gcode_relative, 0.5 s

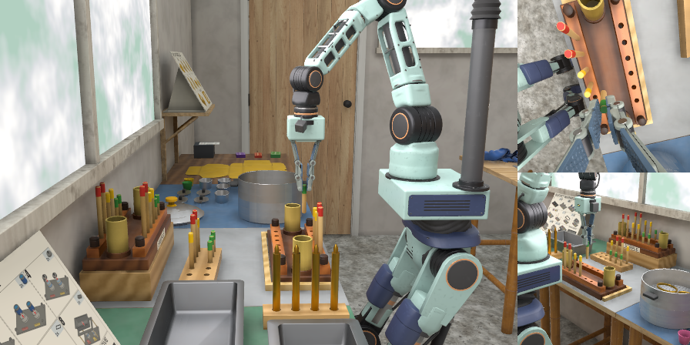R 342 57 211, 0 0 -100, 100 1 0, 10. Base. Camera 490 1442 541, -2 -98 -21, -100 2 0

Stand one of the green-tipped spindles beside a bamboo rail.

G91 G1 X-27.9 Y-25.1 Z-62.7 A0.2 B-0.2 C-0.5 S0.0
